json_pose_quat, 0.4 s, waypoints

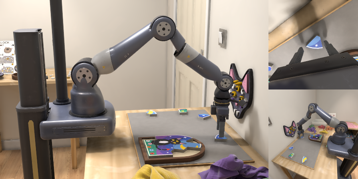R 627 -79 49, 0 0 -100, -25 -97 0, 73. Base. Camera 89 -1400 611, 12 96 -26, 99 -13 -1
{"arm": {"position": [0.627, -0.079, 0.049], "rotation": [0.002, -0.992, 0.127, 0.001], "gripper": 0.073}, "base": [0.000, 0.000, 0.000]}

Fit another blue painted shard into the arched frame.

{"arm": {"position": [0.627, -0.079, 0.035]}}
